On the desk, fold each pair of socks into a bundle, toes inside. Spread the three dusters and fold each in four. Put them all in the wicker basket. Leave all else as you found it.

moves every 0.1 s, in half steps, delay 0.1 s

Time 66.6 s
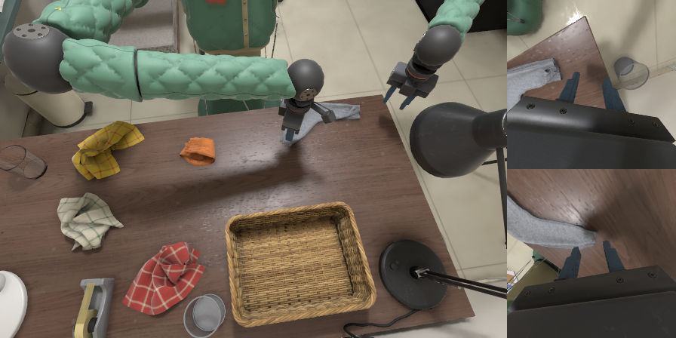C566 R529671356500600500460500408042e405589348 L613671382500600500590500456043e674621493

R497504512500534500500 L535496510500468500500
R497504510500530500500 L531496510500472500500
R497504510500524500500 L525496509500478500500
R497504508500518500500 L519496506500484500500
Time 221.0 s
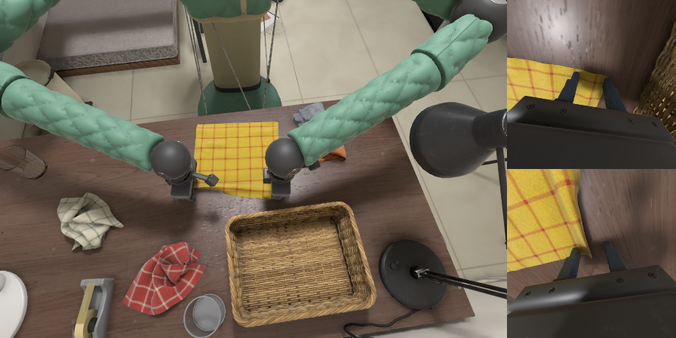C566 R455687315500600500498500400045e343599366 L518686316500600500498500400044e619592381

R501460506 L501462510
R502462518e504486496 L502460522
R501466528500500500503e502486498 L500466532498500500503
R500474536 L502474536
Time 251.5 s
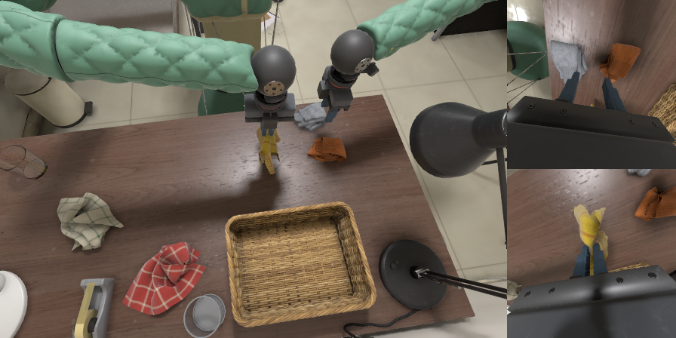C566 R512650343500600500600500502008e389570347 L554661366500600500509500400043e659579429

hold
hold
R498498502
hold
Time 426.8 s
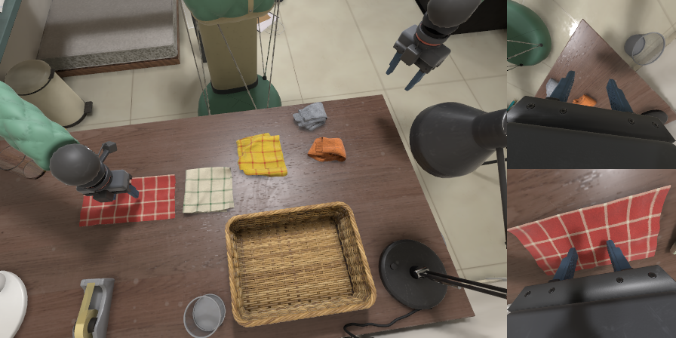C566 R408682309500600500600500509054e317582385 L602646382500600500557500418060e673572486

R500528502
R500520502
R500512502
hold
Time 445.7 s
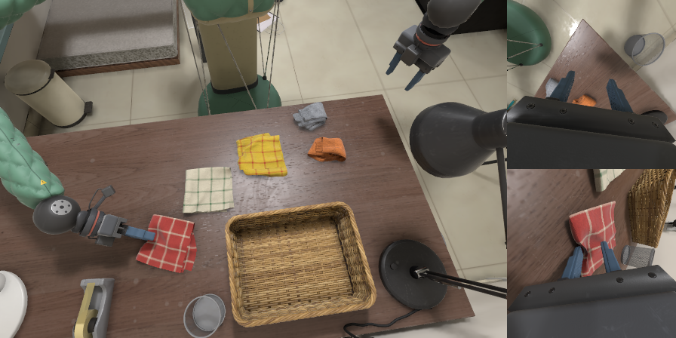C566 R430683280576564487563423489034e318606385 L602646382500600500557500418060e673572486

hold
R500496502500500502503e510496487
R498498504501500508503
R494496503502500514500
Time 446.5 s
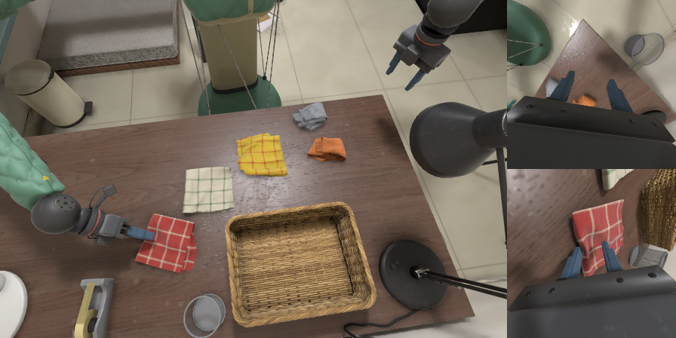C566 R428683281560579489578439487037e320597381 L602646382500600500557500418060e673573486

R496494504506500537503e535460460
R500494504506500535500
R500492502506500537500
R502494504506500537500
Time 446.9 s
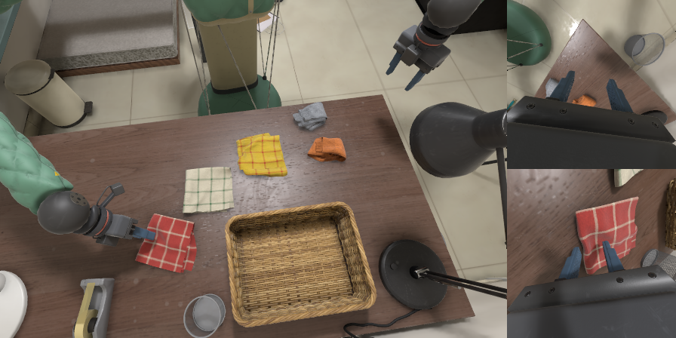C566 R427682281538592493591462484040e326590374 L602646382500600500557500418060e673573486

R502496504506500537500
R502498502506500535500
R504504502508500535500
R504510500506500535500
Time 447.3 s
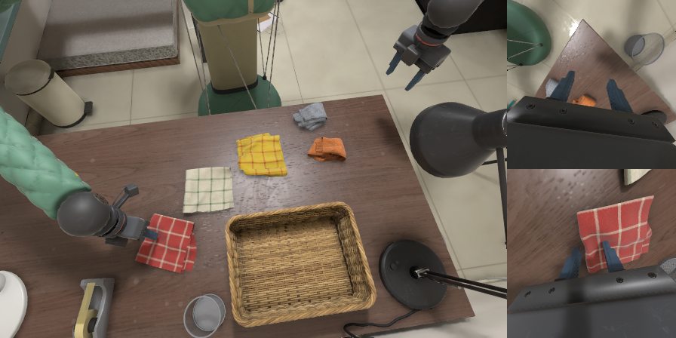C566 R428682281512599498598488483040e336584366 L602646382500600500557500418060e673573486

R502516502503500525500
R500516502503500512500
R498516502e524502483
R498512502e517502488
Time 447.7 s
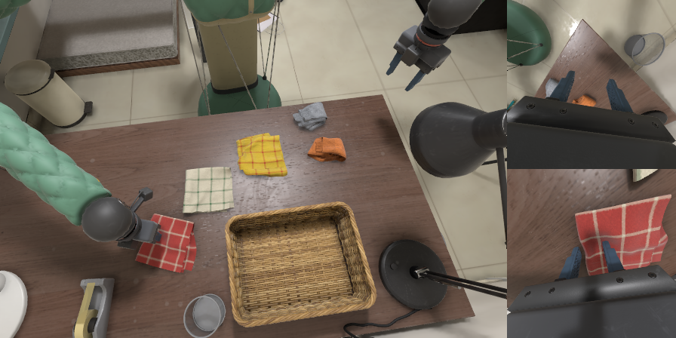C566 R428686281500600500598500483040e342583361 L603646382500600500557500418060e673573486

R498506502e513508491 Le498496484
hold
hold
hold
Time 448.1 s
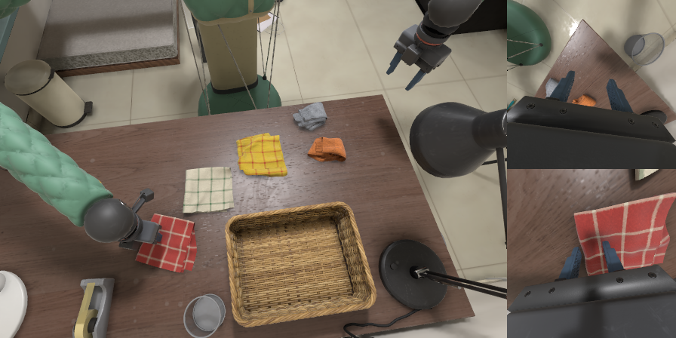C566 R428688281500600500599500483040e342583361 L603646382500600500557500418060e673573486

hold
hold
R498498502
hold
hold
R498498502
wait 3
R500500500500500502496
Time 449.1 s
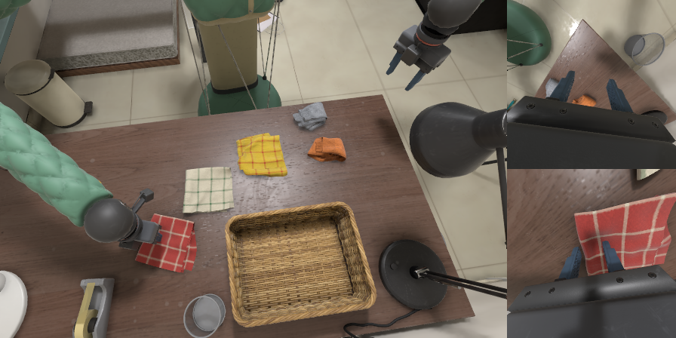C566 R428688281501600500599500483041e342583361 L603646382500600500557500418060e673573486

R504500500500500502490
R506500501
R506500501500500500493
R506500501
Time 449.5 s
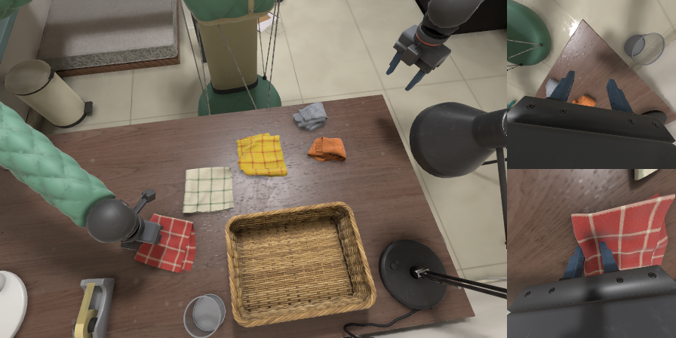C566 R429688281500600500599500483024e343583360 L603646382500600500557500418060e673573486

R506500501500500500494
R506500501
R506500501500500500493
R506500501
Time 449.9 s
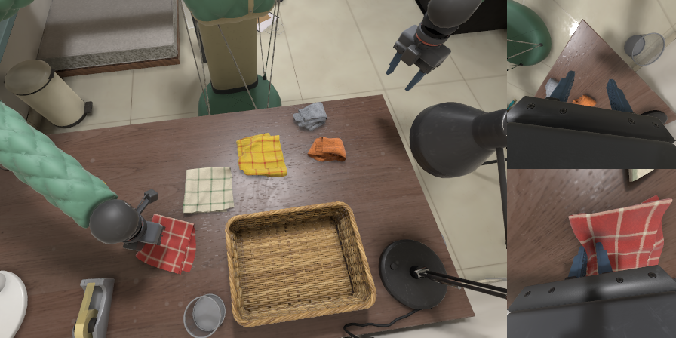C566 R431688281500600500598500483012e344583360 L603646382500600500557500418060e673573486

R506500501500500498496
R506500501
R504500500
R502500502
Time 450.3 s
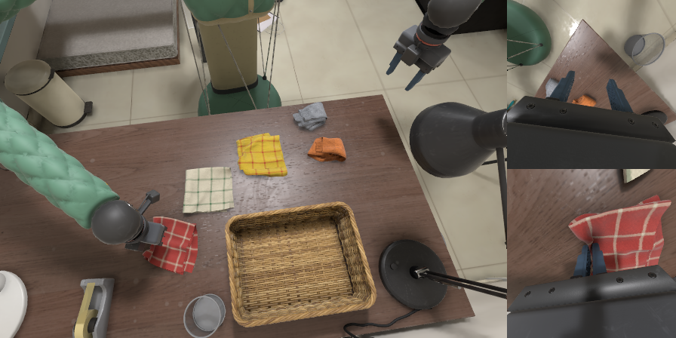C566 R432688281500600500598500483006e345583359 L603646382500600500557500418060e673573486

R500500502498500500495
R500500502
R500500502500500500500
hold
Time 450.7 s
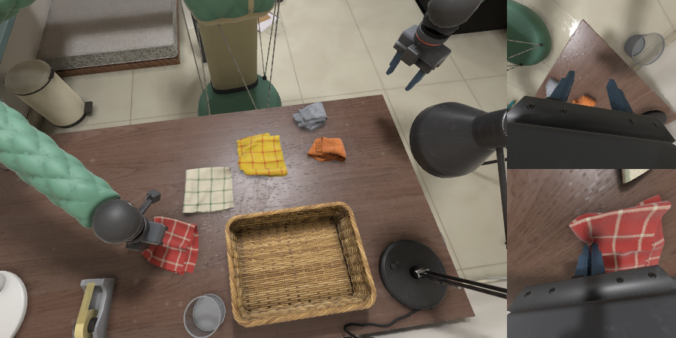C566 R432688281500600500598500483003e345583359 L603646382500600500557500418060e673573486

hold
hold
R500486502498500496500
R502472502499500492500
R502456502498498486500
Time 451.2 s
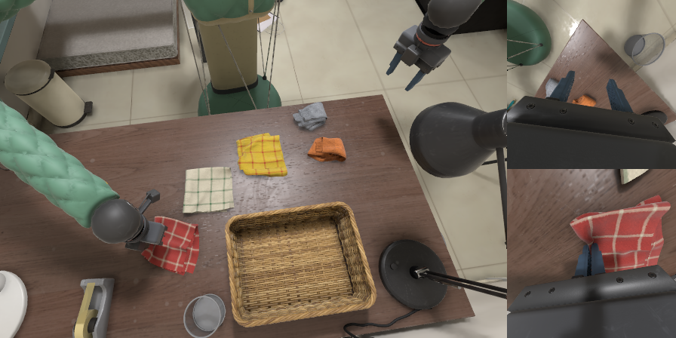C566 R432685281502600499598498482003e343583360 L603646382500600500557500418060e673573486

R506446501496498481500
R512440499497498477500
R519436496497496475500e487494511
R525434495497494475500
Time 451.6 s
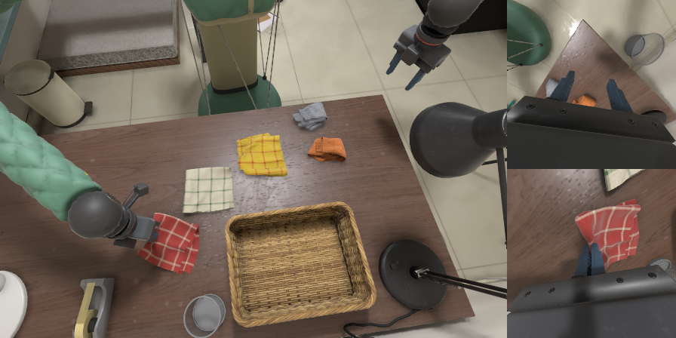C566 R435674280517598497597482485003e337581365 L602646382500600500557500418060e674573486

R529432493497494475500
R529436495497494475500
R529436495498494478500
R529438495498494480500
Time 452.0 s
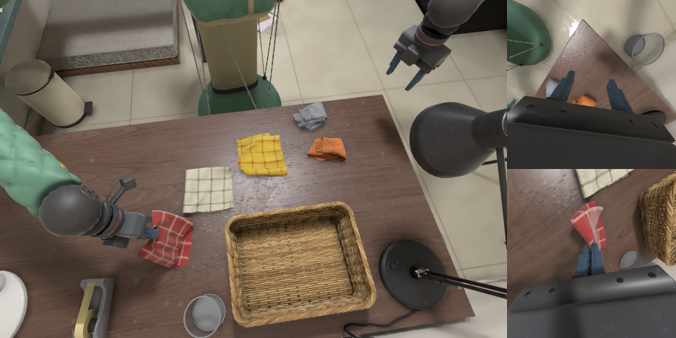C566 R441660279534594496593466490003e334581368 L603646382500600500557500418060e673573486

R529438493498494482500
R531436491500496482500e509498493
R535438492500496480500e515494488
R537442492498494482500e515500488
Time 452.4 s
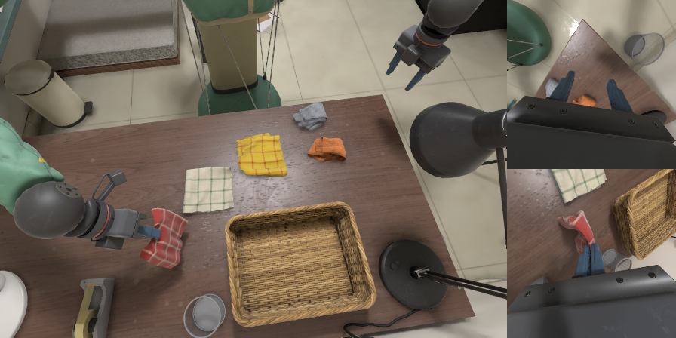C566 R448647277546589498588454493003e334580368 L602646382500600500557500418060e673573486

R537446490498494482500e520510482
R540446488500494484500e527508477
R542450489500494486500e531500475
R544456489499492488500
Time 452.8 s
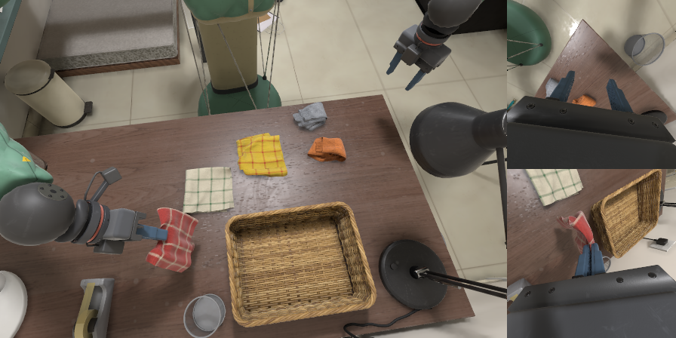C566 R457637274556583499583444497003e337580365 L602646382500600500557500418060e673572486

R543462491499492490500
R535468492499496492500
R529476493501496494500
R515484496500498496500
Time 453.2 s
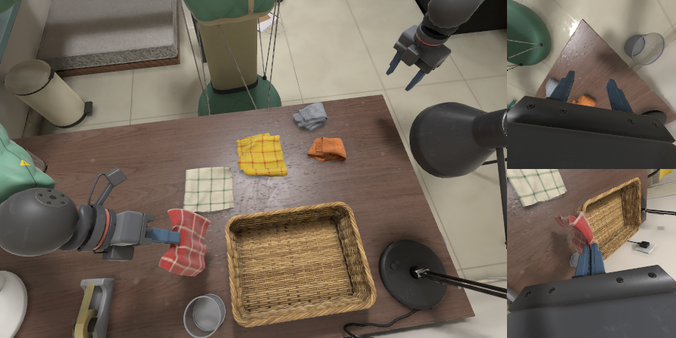C566 R465630272561579502579439501003e342580361 L603646382500600500557500418060e673573486

R504494500
hold
hold
hold
